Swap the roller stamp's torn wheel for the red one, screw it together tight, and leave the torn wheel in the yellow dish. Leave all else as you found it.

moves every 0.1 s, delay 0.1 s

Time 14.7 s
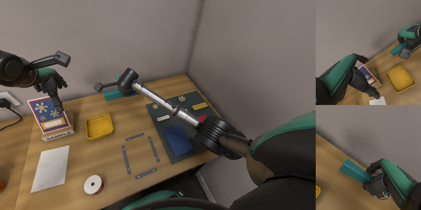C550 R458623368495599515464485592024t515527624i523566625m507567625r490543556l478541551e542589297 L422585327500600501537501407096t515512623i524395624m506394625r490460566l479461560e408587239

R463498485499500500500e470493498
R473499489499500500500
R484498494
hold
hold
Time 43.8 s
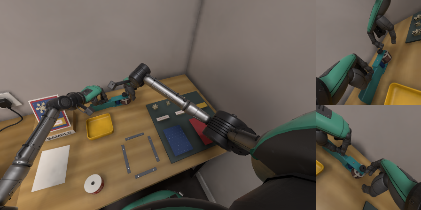C550 R471626369500600501451500587037t515521624i524574626m507572626r490540566l479540559e552589300 L437628363513593534464537414000t516457617i525449626m504459620r490458560l478460555e417592243

R487493507i501502500
R480498509
R477502511i499497499
R479502511500506500500
R487503508499523500500e476496501
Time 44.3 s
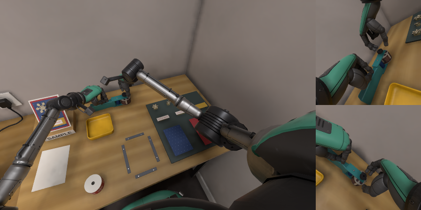C550 R463623372500600500453500588037t515521624i524574625m507572626r490540566l479540559e543586302 L437628363513593534464537414000t516457617i525449626m504459620r490458560l478460555e417592243

R495503505499540500500i500499500e470497496
R498503503499549500500e463495494
R498503503500546500500
R498508502500528499500
R499510503500511499500
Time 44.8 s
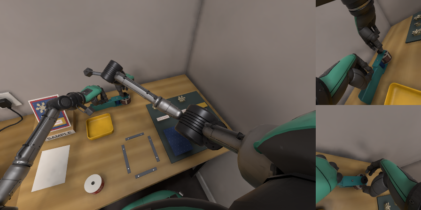C550 R462624372500600500518500598036t515521624i524573625m507572626r490540566l479540559e528583300 L437628363513593534464537414000t516457617i525449626m504459620r490458560l478460555e417592244

R500511503
R500508504
R499506503
hold
hold
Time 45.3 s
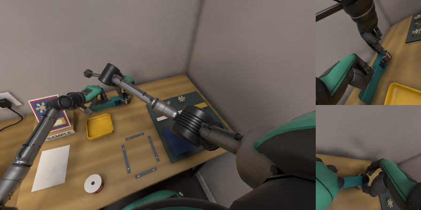C550 R462626372500600500520500598036t515521624i524573625m507572626r490540566l479540559e527583300 L437628363513593534464537414000t516457617i525449626m504459620r490458560l478460555e417592243

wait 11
R499504503t500504501i500495500m500494500
R499505503
Rt500504500i500495500m500494500
Rt500505500i500495500m500494500
Rt500505500i500495500m500494500
Ri500495500m500494500
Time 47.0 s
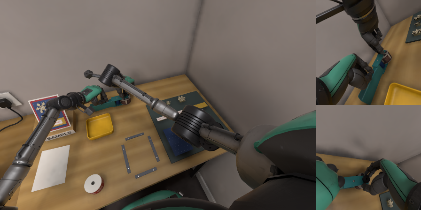C550 R462627372500600500520500598023t515526625i524566625m507564626r490540566l479540559e527584299 L437628363513593534464537414000t516457617i525449626m504459620r490458560l478460555e417592243

Rt499500500i500495500m500494500
Ri500497500m500499499
Rt500508498i499497499m499496498r500500499
R499503502500497500500t501516496i499495498m499493496r500500497l500500497
R499503503500483500500t502520494i498493497m499491496
R499502503500467500500i499492497m500490496r500500497
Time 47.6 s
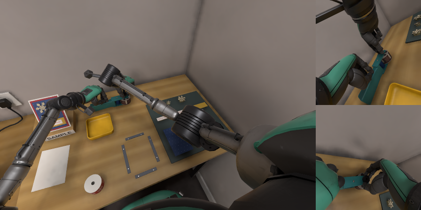C550 R462627372500600501516499599018t515529624i524563626m506562626r490540564l479540558e530585300 L437628363513593534464537414000t516457617i525449626m504459620r490458560l478460555e417592243

R499501503500457500500i499491497r500500497l501500498
R499501503500455500500t501517495l501501498
R499501503500455500500r500500497l501501498
R499501503500455500500i498490497r500500497l500500498
R499500503500455500500
